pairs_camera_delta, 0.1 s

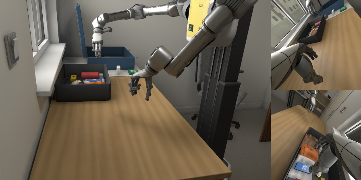R -251 -246 1534, -5 93 35, 2 35 -94, 70, tips 12 8 134, 26 94 135, 7 94 135, -11 44 71. L 26 22 1051, -5 93 36, 74 27 -61, 69, tips 12 -8 134, 26 -93 135, 7 -94 136, -11 -44 71. Base. Camera 551, 5 -93 -36

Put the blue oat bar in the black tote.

R: position x=+18 y=-4 z=+9 rotation rx=-0.6 ry=+6.1 rz=+2.2 grip=+6 thumb thumb_x=+0 thumb_y=-3 thumb_z=+0 index index_x=+0 index_y=+2 index_z=+0 middle middle_x=+0 middle_y=+2 middle_z=+0 ring ring_x=+0 ring_y=+0 ring_z=+0 | L: position x=+1 y=-1 z=+0 grip=+1 thumb thumb_x=+1 thumb_y=+0 thumb_z=+0 index index_x=+0 index_y=+0 index_z=+0 middle middle_x=+0 middle_y=+0 middle_z=+0 ring ring_x=+0 ring_y=+0 ring_z=+0 | base forward=+0 left=+0 turn_left=+0.0
